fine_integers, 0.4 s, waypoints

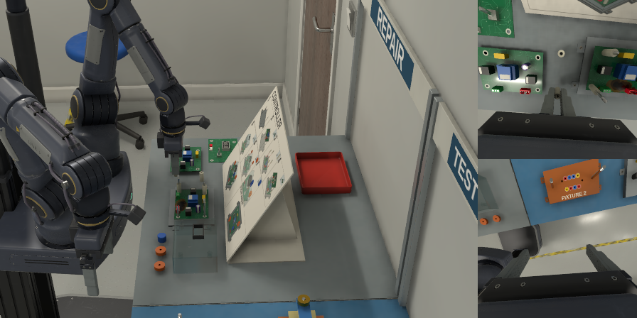R 251 -497 1066, 0 0 -100, 0 -100 0, 110. L 300 107 894, 0 0 -100, 11 -99 0, 11. Base. Camera 596 -1493 2002, -6 83 -55, 100 7 0
25064,-49691,106586,31412,-2,21,11000,30011,10720,89412,-31349,-1775,-11,1065,0,0,0

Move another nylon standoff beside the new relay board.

25087,-49700,106560,31413,-4,24,11000,30053,10702,87454,-31379,-1784,-57,6,25,-18,-3
